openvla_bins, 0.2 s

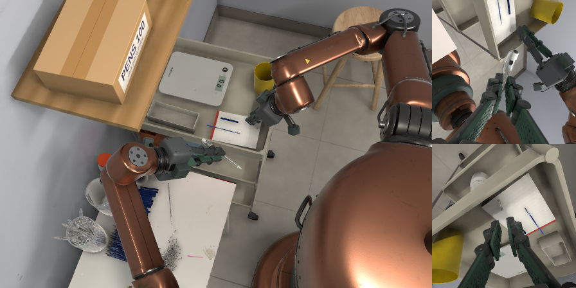R 115 -82 1271, -31 13 94, -60 74 -30, 13. L 0 28 1095, 71 -5 70, 47 -71 -53, 7. Camera 1976, -3 -39 -92

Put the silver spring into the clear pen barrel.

128 128 128 128 128 128 25 128 128 128 128 128 128 0
